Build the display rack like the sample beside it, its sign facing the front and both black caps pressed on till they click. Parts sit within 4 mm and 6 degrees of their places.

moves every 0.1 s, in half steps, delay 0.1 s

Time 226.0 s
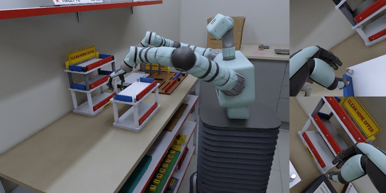C524 R474596584489599499401489512019t513524605i518555606m504555606e548581633 L457604509494600501600506498032t512483605i518438606m503438605e533555449

R469480595501482506500 L503504569503518504500
R471480593503484507500 L504504562502516502500
R472482587503484506500 L502502553500514502500
R478486565503488504500 L501500536500510502500
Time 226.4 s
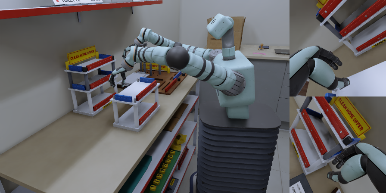C524 R466593606485599499401485499019t513524605i518555606m504555606e553585641 L457606524492600503599508486032t512483605i518438606m503438605e529556457

R488490543503492504500 L502500524500506502500
R495492519
hold
R504496497 L504496497
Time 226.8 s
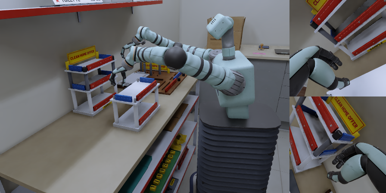C524 R463591614483599499402483493019t513524605i518555606m504555606e554586642 L457606529492600503598509482032t512483605i518438606m503438605e527557461

hold
hold
B500495498
B500485494
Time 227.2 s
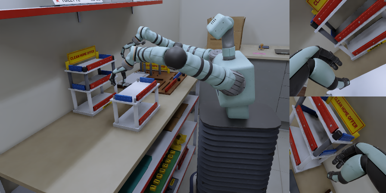C524 R463591614483599499402483493019t513524605i518555606m504555606e554586642 L457606529492600503598509482032t512483605i518438606m503438605e527557461

B499474490
B499465486
B499456482
B499448478
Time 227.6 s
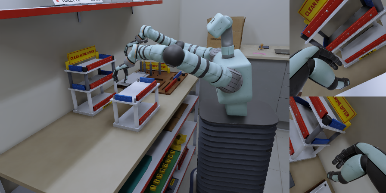C524 R469591632483599500401483497019t513524605i518555606m504555606e560586655 L460606547492600504597509478032t512483605i518438606m503438605e527556474

B498443476
B498439474
B497436473
B497434473
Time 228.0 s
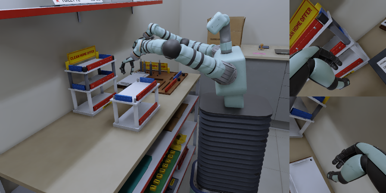C524 R483591669483599501402483504019t513524605i518555606m504555606e574586683 L467606584492600504595509471032t512483605i518438606m503438605e529557505

B498435473
B498438474
B498442475
B498447478
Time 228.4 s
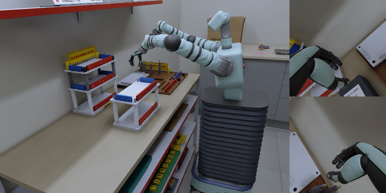C524 R502592708483599502402483512019t513524605i518555606m504555606e594586714 L479606626492600504593509463032t512483605i518438606m503438605e534557541

B499454481
B499462484
B499472488
B499483493
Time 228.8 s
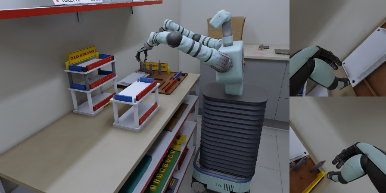C524 R516592733483599503403483518019t513524605i518555606m504555606e610585736 L489606652492600505590509458032t512483605i518438606m503438605e539557567

B500493497
hold
hold
hold
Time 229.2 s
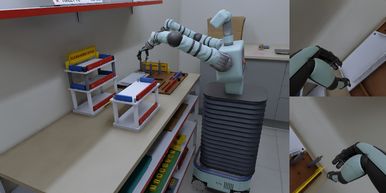C524 R518591736484599503403483519019t513524605i518555606m504555606e613585740 L490606655493600505590509457032t512483605i518438606m503438605e540557572

hold
hold
hold
hold
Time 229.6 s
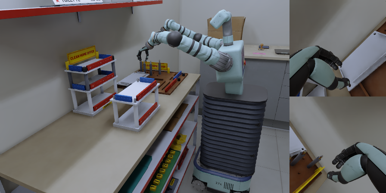C524 R518591737483599503403483519019t513524605i518555606m504555606e613586741 L491606656493600505590509457032t512483605i518438606m503438605e540557572

hold
Rt500496500i500503500m500504500 L506500517501504502500
Rt500493500i500507500m500507500 L514504542501510502500
L520510566501518502500
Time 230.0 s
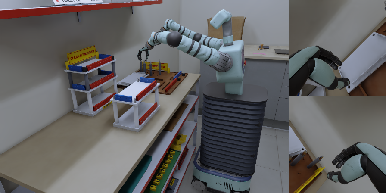C524 R518591736484599503403483519021t513522605i518556606m504556606e613586741 L491606658492600506589509455032t512483605i518438606m503438605e540557574

L525512584502522504500
L527514593503524505500
L526512596504526505500
L527514593504526503500
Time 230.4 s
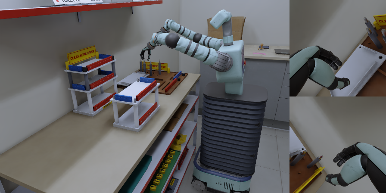C524 R518591736484599503403483519032t513517605i518562606m504562606e613586740 L496610678491599508580512441032t512483605i518438606m503438605e539561586

L527514593504524503500e509534580
L526514596504524505500
L525514594504524505500
L526514592504524505500
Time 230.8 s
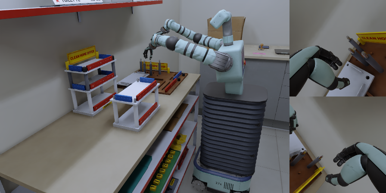C524 R518591736484599503403483519032t513517605i518562606m504562606e613585740 L501614699491599511567514427032t512483605i518438606m503438605e541568603

L525514584504524505500
L516520552504516503500
L507526519
L503516501
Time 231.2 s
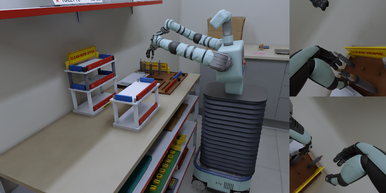C524 R518592737483599503403483519032t513517605i518562606m504562606e613585740 L505618715491599514556516419032t512483605i518438606m503438605e547579619

hold
hold
hold
hold
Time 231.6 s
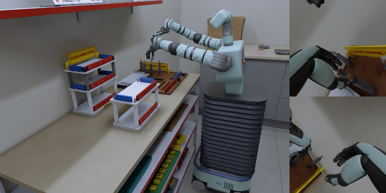C524 R518591736483599503403483519032t513517605i518562606m504562606e613585740 L505620715491599514556517419032t512483605i518438606m503438605e548580620

hold
hold
L504496494
hold
hold
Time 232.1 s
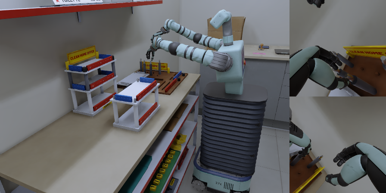C524 R518591737484599503403483519032t513517605i518562606m504562606e613585741 L505620715491599514556517419032t512483605i518438606m503438605e548580620

L505516496501500502500
L505536496501502502500
L503546496
L503550496e501526506
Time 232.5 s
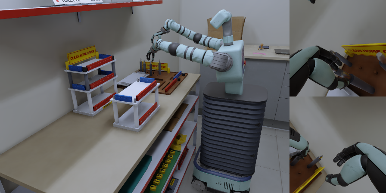C524 R518591737483599503403483519032t513517605i518562606m504562606e613585741 L506624715490598515555518419032t512483605i518438606m503438605e547582619

L503544496
L505534496
L504518494
hold
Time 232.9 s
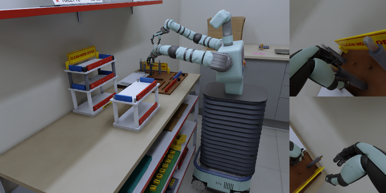C524 R518591737484599503403483519032t513517605i518562606m504562606e613586741 L506635715490598515555518418032t512483605i518438606m503438605e546586619

hold
L503496496
hold
Lt501496500i500504500m500503500
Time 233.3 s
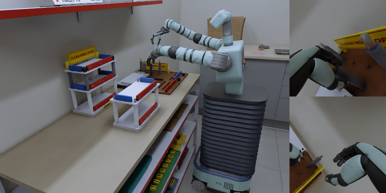C524 R518591736483599503403483519032t513517605i518562606m504562606e613586741 L506635715490598515555518418032t512483605i518438606m503438605e546587619

Lt501494500i500506500m500505500
Li500506500m500505500
Lt500495500i500506500m500505500
Lt500495500i500506500m500505500
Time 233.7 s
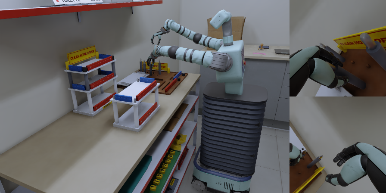C524 R518591736484599503403483519032t513517605i518562606m504562606e613586741 L506635715490598515555518418022t513478605i518444606m503443605e546587620

Li500506500m500505500
Lt500500499i500502500m500505500
Lt500495499i500504499m500501500
Lt501489497i499506498m501502499
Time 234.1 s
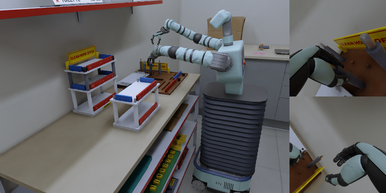C524 R518591737483599503403483519032t513517605i518562606m504562606e613586741 L506635715490598515555518418018t513477605i518448606m503447606e546587620

Lt501484496i499509497m501502498
R500498496 L503492496m500504498
R488510488 L505474496t501485496i499510497m500505498
R473524480 L501454488500498500500m500506498
